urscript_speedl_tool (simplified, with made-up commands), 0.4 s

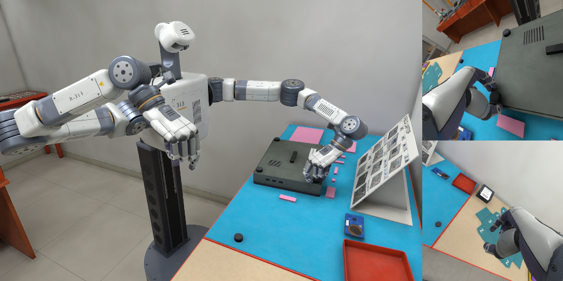R -76 292 531, 0 100 0, 86 0 -51, 15, tips 15 25 125, 15 68 125, 6 43 74, -10 41 66, -22 39 60. L 366 559 852, 1 100 1, 99 -1 16, 36, tips 15 -21 124, 24 -72 125, 7 -72 125, -10 -41 64, -21 -39 58. Base. Camera 628, -2 41 91, 100 5 0

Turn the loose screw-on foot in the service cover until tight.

right: speedl(in_tool([0.000, 0.000, 0.000, 0.00, 0.00, 0.00]), a=5)
right: rq_move(215)
right: set_thumb([0.000, 0.000, 0.000])
right: set_index([0.000, 0.000, 0.000])
right: set_middle([0.000, 0.000, 0.000])
right: set_ring([0.000, 0.000, 0.000])
right: set_little([0.000, 0.000, 0.000])
left: speedl(in_tool([-0.003, 0.003, 0.001, 0.00, 0.00, -1.93]), a=5)
left: rq_move(159)
left: set_thumb([0.000, 0.000, 0.000])
left: set_index([0.000, 0.000, 0.000])
left: set_middle([0.000, 0.000, 0.000])
left: set_ring([0.000, 0.003, 0.004])
left: set_little([0.000, 0.000, 0.000])
set_base([0.000, 0.000, 0.000])
